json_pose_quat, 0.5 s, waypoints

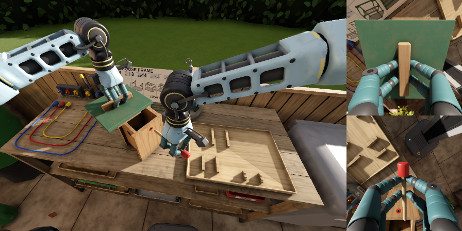R 356 19 265, 0 0 -100, -79 62 0, 5, tips 18 -11 130, 19 10 131, -19 10 131, -19 -10 131. L 505 252 320, 0 0 -100, -62 -79 0, 15, tips 19 16 130, 19 -16 130, -19 -16 130, -19 16 130. Base. Head 4 47. Camera 134 16 652, 68 4 -73, 7 -100 1
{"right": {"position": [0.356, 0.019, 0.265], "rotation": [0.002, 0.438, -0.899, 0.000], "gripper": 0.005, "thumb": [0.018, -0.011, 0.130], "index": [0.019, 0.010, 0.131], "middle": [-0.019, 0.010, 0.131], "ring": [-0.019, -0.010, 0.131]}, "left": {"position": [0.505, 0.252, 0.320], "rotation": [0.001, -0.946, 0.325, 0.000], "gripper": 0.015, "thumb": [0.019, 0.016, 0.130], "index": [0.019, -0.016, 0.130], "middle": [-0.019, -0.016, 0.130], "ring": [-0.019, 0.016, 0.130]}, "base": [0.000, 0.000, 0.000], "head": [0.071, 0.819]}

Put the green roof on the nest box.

{"right": {"position": [0.356, 0.016, 0.265], "rotation": [0.001, 0.438, -0.899, -0.002], "gripper": 0.000, "thumb": [0.018, -0.004, 0.127], "index": [0.019, -0.002, 0.126], "middle": [-0.019, -0.002, 0.125], "ring": [-0.019, 0.005, 0.125]}, "left": {"position": [0.505, 0.249, 0.322], "rotation": [0.003, -0.946, 0.325, 0.001], "gripper": 0.001, "thumb": [0.019, -0.005, 0.119], "index": [0.019, 0.016, 0.111], "middle": [-0.019, 0.016, 0.110], "ring": [-0.019, -0.016, 0.111]}, "base": [0.000, -0.002, -0.002], "head": [0.070, 0.819]}
